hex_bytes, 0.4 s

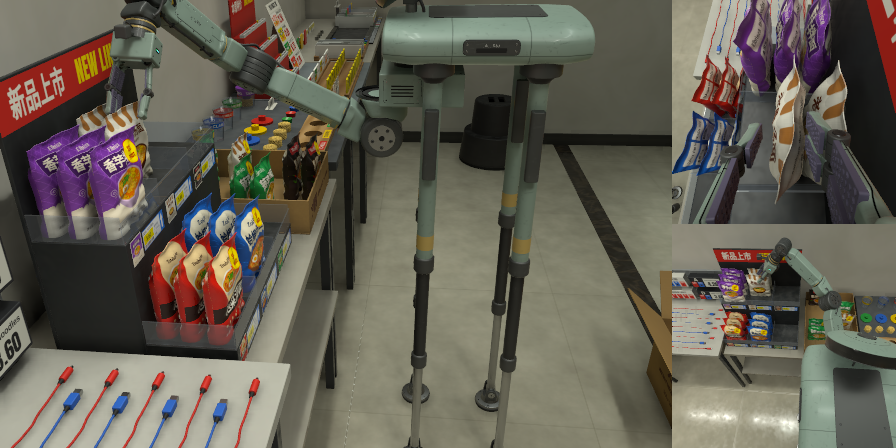R -413 356 1208, -11 81 -58, -99 -6 11, 46. Base. Camera 1568, -1 46 89, 100 3 0

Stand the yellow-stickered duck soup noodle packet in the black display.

67B7BD4368198008109E6800800800
